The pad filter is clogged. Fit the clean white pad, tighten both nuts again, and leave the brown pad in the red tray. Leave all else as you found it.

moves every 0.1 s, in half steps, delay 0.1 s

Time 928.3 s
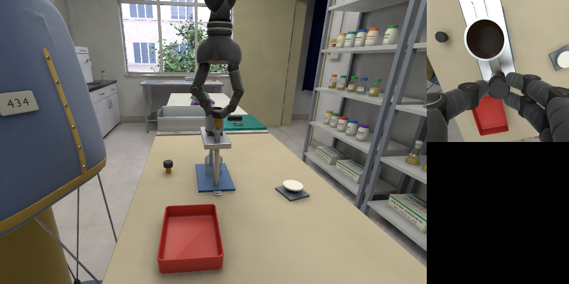C520 R505531394500600500598500481020t500477676i515520677m485519677e448382314

R475488490500516500500e488492484
R454516479500532500500
R436544469500548500500
R428564463500564500500
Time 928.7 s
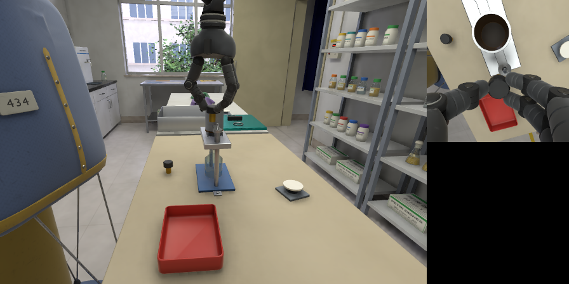C520 R497532391500600500593500464020t500477676i515520677m485519677e448382307

R428574463500576500500e537526469
R432584467500582500500e545532481
R436588471500584500500e554540491
R443592473500582500500e562548500
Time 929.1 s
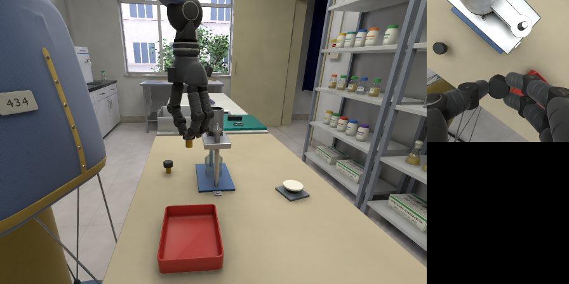C520 R482549382500600500558500418020t500477676i515520677m485519677e457389303

R452594476500576500500e567552512
R464588484500564500500e566554519
R478572490500546500500e557550521
R487556495500530500500e544542519
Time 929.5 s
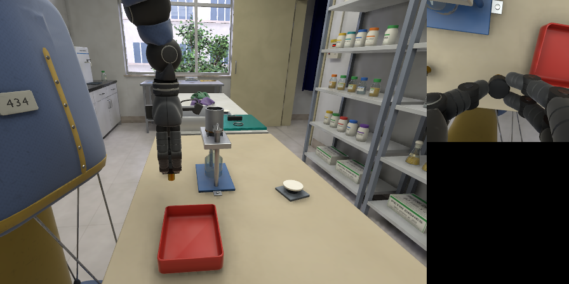C520 R473569377500600500509500400020t500477676i515520677m485519677e471400307

R493544501500516500500e536534516
R497534503500508500500e529530514
R499526501e522524510
R499520501
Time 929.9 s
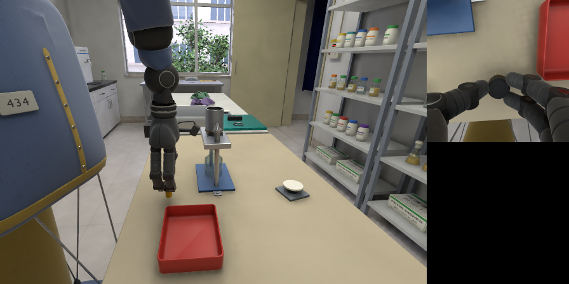C520 R472579377500600500497500400020t500477676i515520677m485519677e477406310

R499516501
R500510503
hold
hold
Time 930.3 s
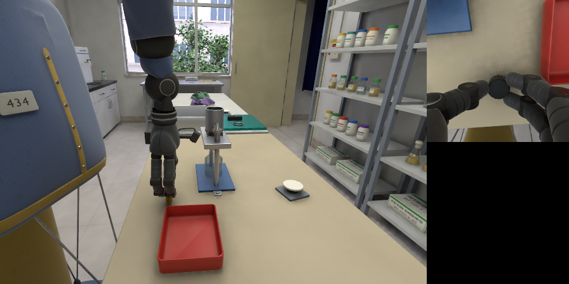C520 R472582377500600500497500400020t500477676i515520677m485519677e479407311

Rt500515495i500488496m500489497
R499502501t500505499i500496499m500497499
Rt500499500i500501500m500501500
Rt500498500i500502500m500502500
Rt500497500i500503500m500503500
Rt500496500i500505500m500505500
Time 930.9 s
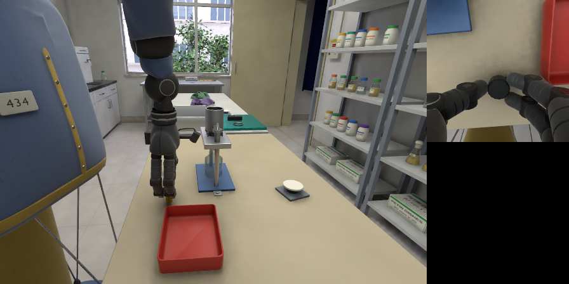C520 R472582377500600500497500400025t500474676i515522678m485521677e479408311

Rt500486500i500516500m500516501
R499494501t500481500i500520500m500521501
R499480501t500485500
R499466501
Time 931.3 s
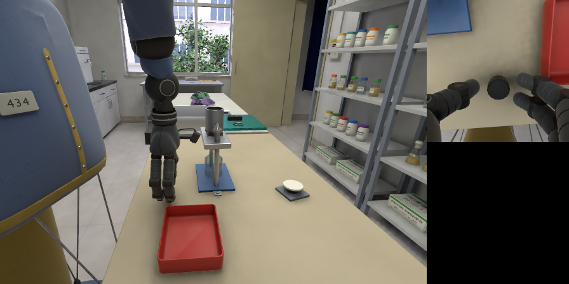C520 R472581377500600500497500400060t500457676i515540678m485540678e478407310

R498448504500508500500i500504500e464464478
R500430506500516500500e450454472
R505408509499530499500e437446460
R511390515500546500500e429444454
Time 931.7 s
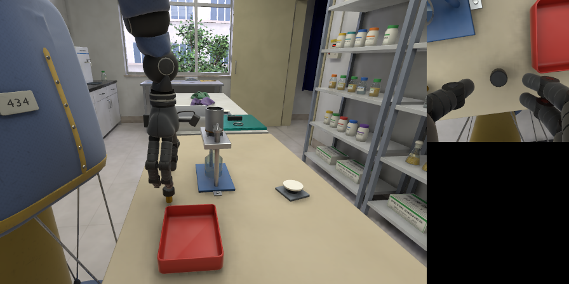C520 R472566377501600500484500401065t500455676i515543678m485543678e467396304

R517380525500556500500e430448458
R525382534499562501500e438458470
R536390546499568501500e453470486
R545396556500570500500e467478500
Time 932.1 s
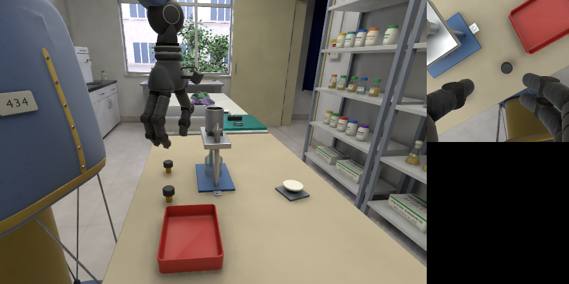C520 R478540384501600500441500419066t500455676i515544678m485543678e452386298

R553406565500570500500e486486518
R562420574501568501500e504496534
R571442581500564500500
R574464584500558500500
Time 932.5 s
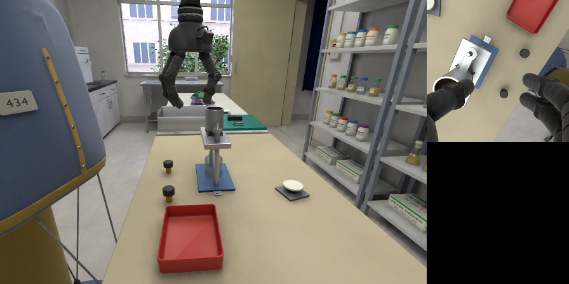C520 R492523399500600500409500458066t500455676i515544678m485543678e452385305

R562498574500546500500
R545528556500534500500
R527550532500522497500e542532537
R512556513500512497500e536528522
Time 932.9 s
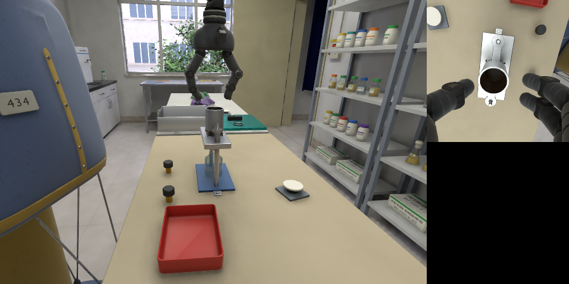C520 R503527411499600499401499485066t500455676i515544678m485543678e461391316

R498552504501506499500e531526510
R499542501e525522504
R499532501
R499522501
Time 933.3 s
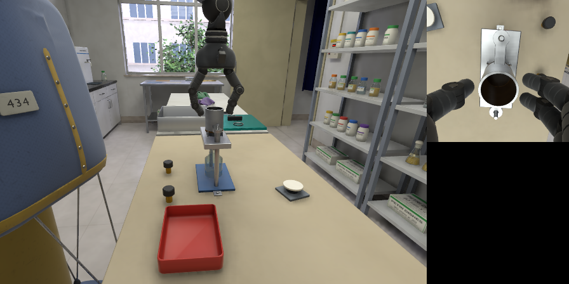C520 R503537411500600500401500488066t500455676i515544678m485543678e467396318

R499510501
hold
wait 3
Rt500508500i500492500m500492500
Rt500512500i500488500m500488500
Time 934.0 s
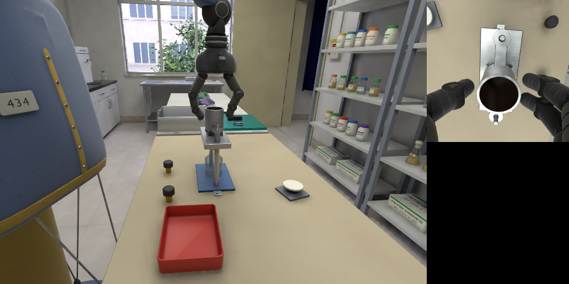C520 R503539411500600500401500488065t500455676i515543678m485543678e468397318

Rt500512500i500488500m500488500
Rt500503500i500498500m500497500
Rt500511497i500493498m500493498
Rt500521493i500485496m500485496
Rt500526491i500480495m500481495
Ri500481495m500481495
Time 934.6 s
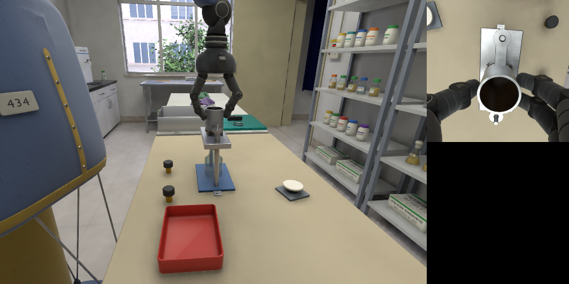C520 R503539411500600500401500487046t500466676i515534677m485534678e468397318

R497490503t500526492i500479495m500479495
R497478503
R499468501t500525492i500480495m500480495
R499462501
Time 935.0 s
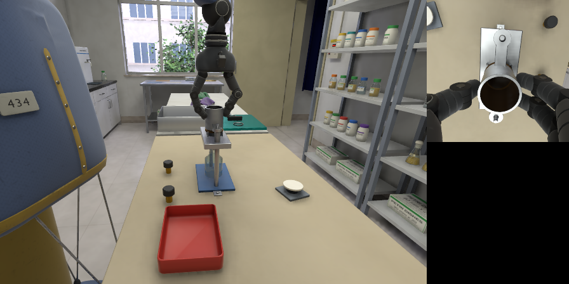C520 R503536412500600500401500487045t500466676i515534678m485533678e466395317

R506456503t500523493i500481495m500482495
R517454506t500522493i500482495
R542470511m500483495e496496520
R574498516t500521494i500483496e515514538
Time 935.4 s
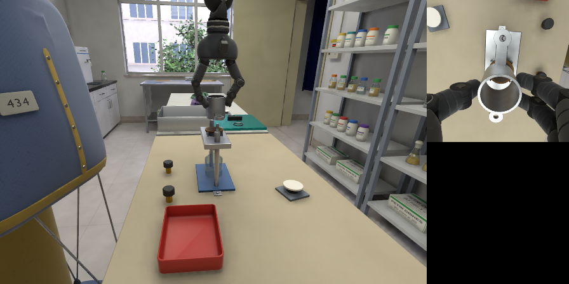C520 R506528412500600500401500487045t500466676i515534678m485533678e463393318

R594532520e540536547
R599562523e557556551
R591584520e563566551
R574600516e563572546
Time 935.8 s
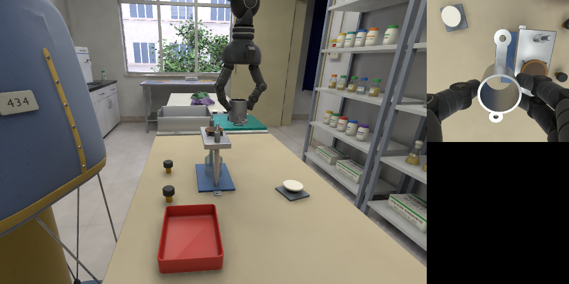C520 R526538416499600500401499487045t500466676i515534678m485533678e474404329

R556608511t500520494i500484496m500484496e562574538
R541610509e558574531
R525598507e557576513
R511580503e560580489
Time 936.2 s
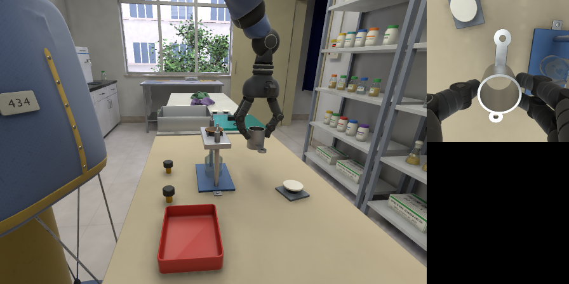C520 R538562419499600499401499487045t500466676i515534678m485533678e487420336

R506562500e556578476
R501548499e542562481
R497536500
R496526501
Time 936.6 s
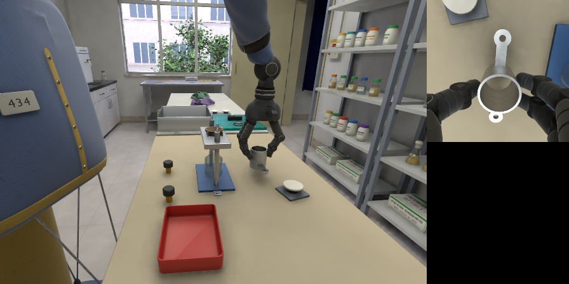C520 R540576419500600500401500487045t500466676i515534678m485533678e496432333

R496520501
R497516500
R497508500
R499500501
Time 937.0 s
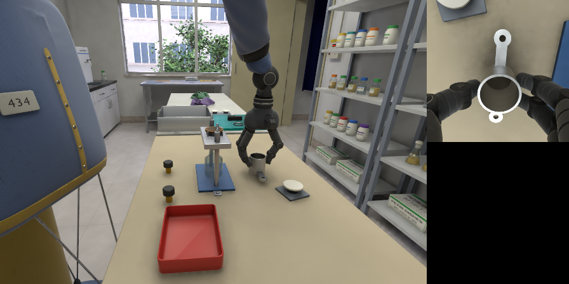C520 R540581419500600500401500487045t500466676i515534678m485533678e497435333

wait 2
Rt500510497i500492498m500492498
Rt500501500i500499500m500499500
Rt500498500i500501500m500501500
Rt500498500i500503500m500503500
Rt500497500i500504500m500504500
R499496499t500492500i500508500m500509500
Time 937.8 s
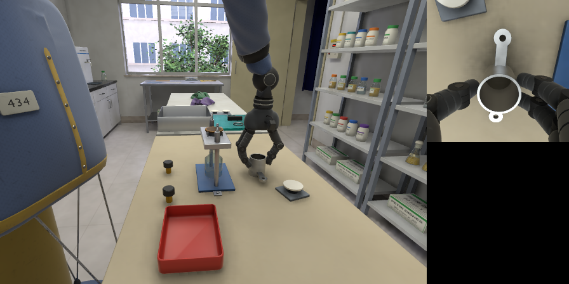C520 R540581419500600500401500487051t500462676i515537678m485536678e497435333

R499482499t500492500i500507500
R499468501t500494500
R496458501
R496450501
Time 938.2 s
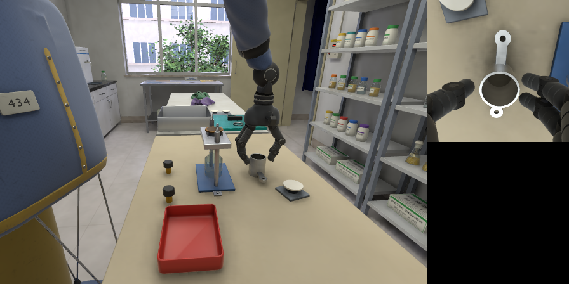C520 R539575419500600500401500487065t500455676i515543678m485543678e495432332

R494430500
R489410499e467448490
R478394496e457436485
R461388492e454434477
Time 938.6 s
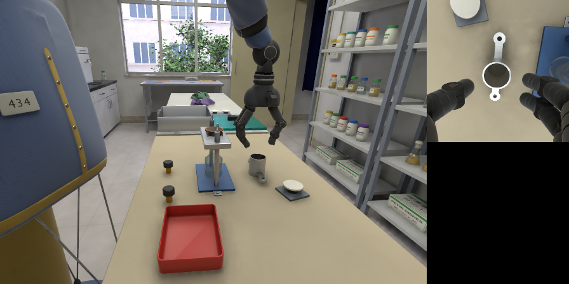C520 R537557418500600500401500487066t500455676i515543678m485543678e488420329

R441396489e455436468
R424410485
R407434481
R395458479
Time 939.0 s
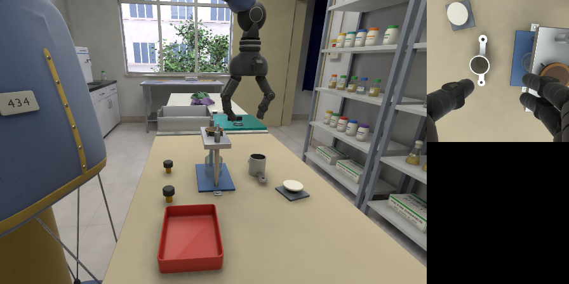C520 R522537415501600500401501487066t500455676i515543678m485543678e478407320

R400492480
R416520485e498498477
R447542492
R473550497
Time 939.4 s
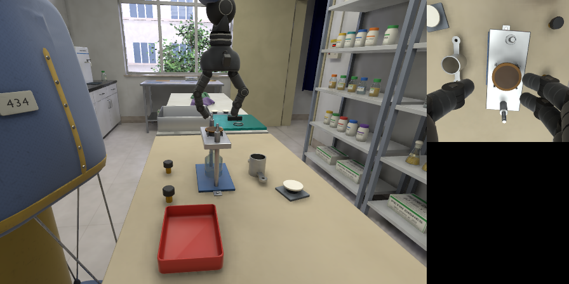C520 R504540411501600500401501487066t500455676i515543678m485544678e476405314

R490548501
R497540500
R497530500
R497520503
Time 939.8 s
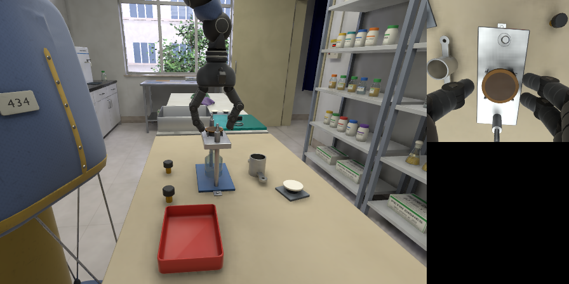C520 R503549411500600500401500488066t500455676i515543678m485544678e481410315

R497510503
hold
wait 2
Rt500505500i500495500m500495500
hold
